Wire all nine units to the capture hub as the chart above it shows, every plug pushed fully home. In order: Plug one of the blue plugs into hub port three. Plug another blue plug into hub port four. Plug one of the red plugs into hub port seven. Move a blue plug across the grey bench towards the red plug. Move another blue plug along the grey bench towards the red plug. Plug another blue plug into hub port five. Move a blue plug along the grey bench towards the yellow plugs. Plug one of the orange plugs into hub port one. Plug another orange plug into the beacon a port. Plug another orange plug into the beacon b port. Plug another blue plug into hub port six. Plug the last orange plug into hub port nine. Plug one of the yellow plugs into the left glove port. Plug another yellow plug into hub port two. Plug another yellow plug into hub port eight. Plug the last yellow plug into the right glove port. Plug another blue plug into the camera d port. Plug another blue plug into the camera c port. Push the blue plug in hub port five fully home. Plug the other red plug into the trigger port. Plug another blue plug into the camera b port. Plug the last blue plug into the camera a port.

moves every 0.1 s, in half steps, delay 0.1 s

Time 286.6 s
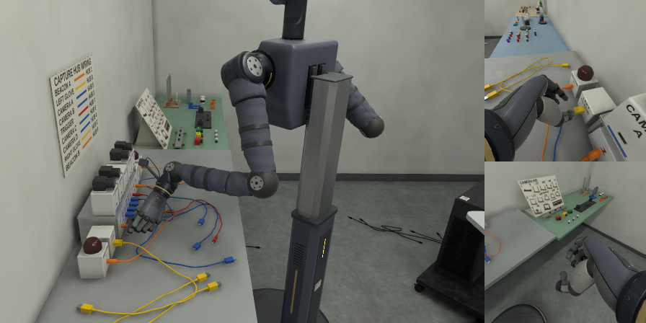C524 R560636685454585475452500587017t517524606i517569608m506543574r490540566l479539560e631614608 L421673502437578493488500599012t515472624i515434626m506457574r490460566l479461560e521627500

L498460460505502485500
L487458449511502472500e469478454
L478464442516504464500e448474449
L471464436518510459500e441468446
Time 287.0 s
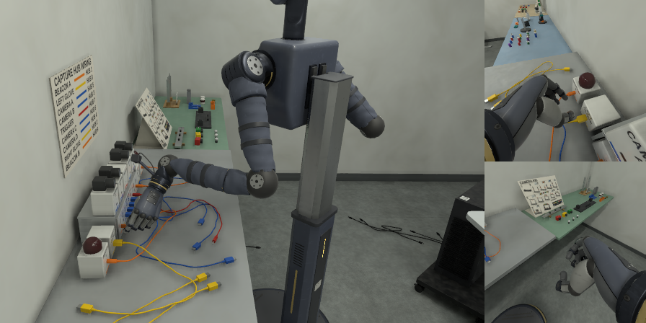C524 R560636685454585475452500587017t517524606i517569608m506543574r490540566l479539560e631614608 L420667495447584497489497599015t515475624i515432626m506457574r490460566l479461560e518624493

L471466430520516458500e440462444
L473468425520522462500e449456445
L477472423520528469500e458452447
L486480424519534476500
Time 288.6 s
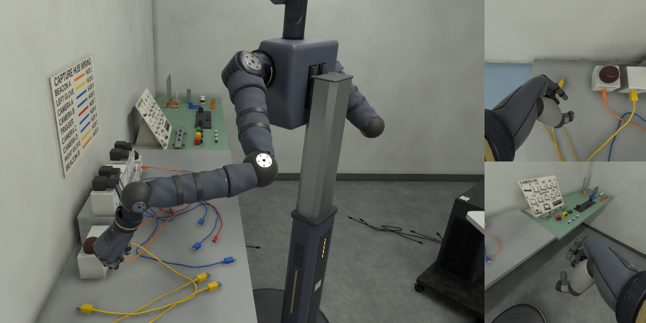C524 R560636685454585475451500587017t517524606i517569608m506543574r490540566l479539560e631614608 L429662452510588547581465548016t515475624i515432626m506457574r490460566l479461560e516604473

L545520494511546513500
L545520495513546512500
L546520497512546510500
L545520500511546511500
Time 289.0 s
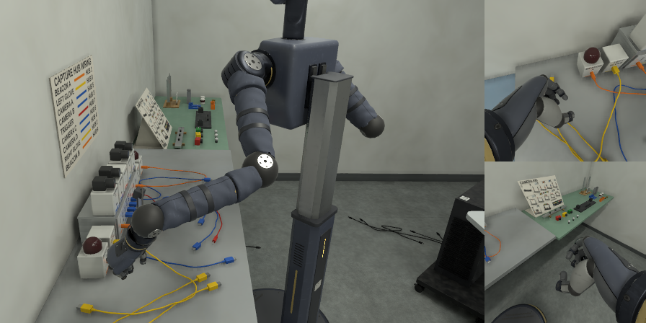C524 R560636685454585475452500587017t517524606i517569608m506543574r490540566l479539560e631614608 L439666451519584550595471513016t515475624i515432626m506457574r490460566l479461560e516605473

L545520500511546511500
L548518501512546510500
L548518503512546510500
L549520505512546510500
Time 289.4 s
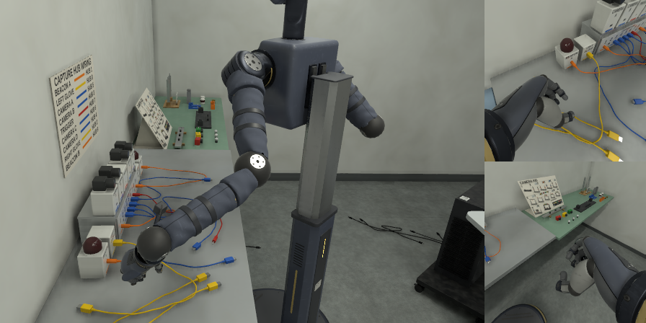C524 R560636685454585475452500587017t517524606i517569608m506543574r490540566l479539560e631614608 L450670451530582549595479477016t515475624i515432626m506457574r490460566l479461560e511605472

L550520507512546510500
L550520509514546508500
L550520509514546508500
L558522512512544508500
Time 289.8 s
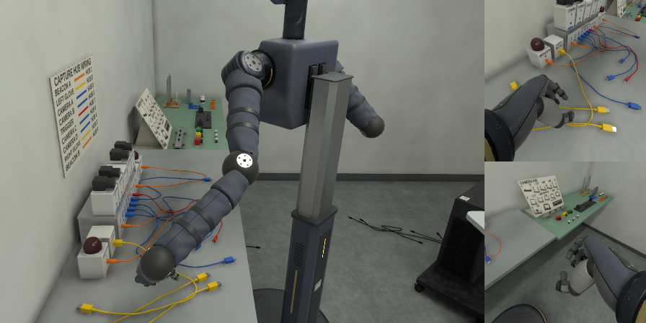C524 R560636685454585475452500587017t517524606i517569608m506543574r490540566l479539560e631614608 L461675453540580545582490444016t515475624i515432626m506457574r490460566l479461560e503604471

L568526515511538506500
L568530517508522503500
L558528516
L533516509
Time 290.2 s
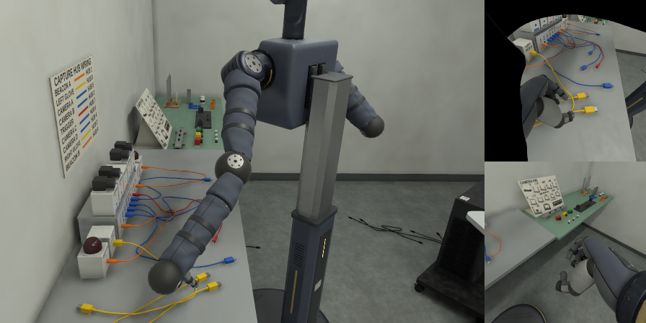C524 R560636685454585475452500587017t517524606i517569608m506543574r490540566l479539560e631614608 L475681456547579540565500424016t515475624i515432626m506457574r490460566l479461560e501605473

L510504503
L498500501500500500500
hold
hold
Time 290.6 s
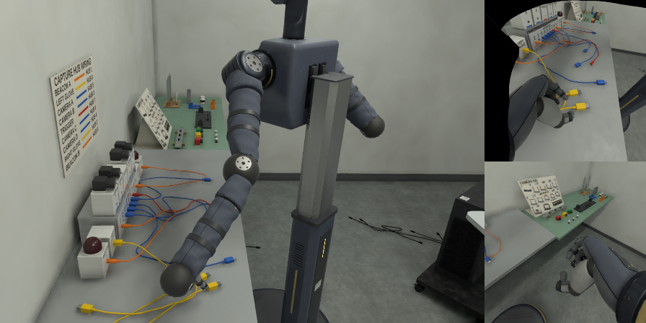C524 R560636685454585475452500587017t517524606i517569608m506543574r490540566l479539560e631614608 L480683457547578540565500424016t515475624i515432626m506457574r490460566l479461560e504607473

hold
L511502511500504500500
L519508523500508500500
L525512525500512500500e536504503
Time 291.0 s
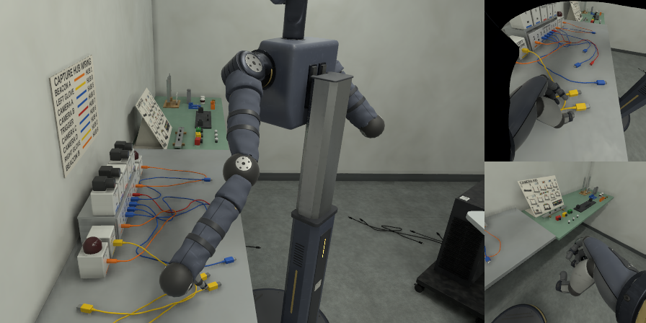C524 R560636685454585475452500587017t517524606i517569608m506543574r490540566l479539560e631614608 L480683458548578539564500423016t515475624i515432626m506457574r490460566l479461560e506607474

L523514526501518502500
L519518523501518502500
L515522518500514500500
L509524512500508500500
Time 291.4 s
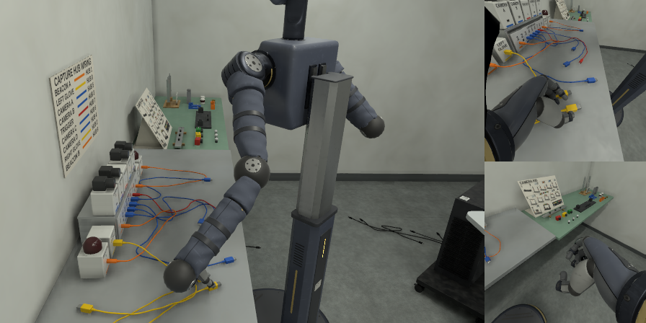C524 R560636685454585475452500587017t517524606i517569608m506543574r490540566l479539560e631614608 L485686463551579534554500416016t515475624i515432626m506457574r490460566l479461560e512608475

L504522505
L501516502
L500512500
L500510500
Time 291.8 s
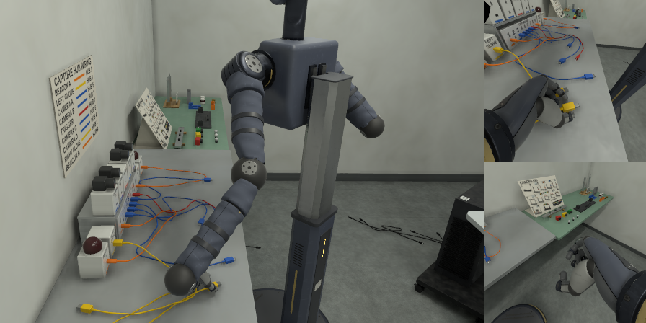C524 R560636685454585475452500587017t517524606i517569608m506543574r490540566l479539560e631614608 L487691465553579532551501414016t515475624i515432626m506457574r490460566l479461560e509610476

L500508500
hold
hold
hold
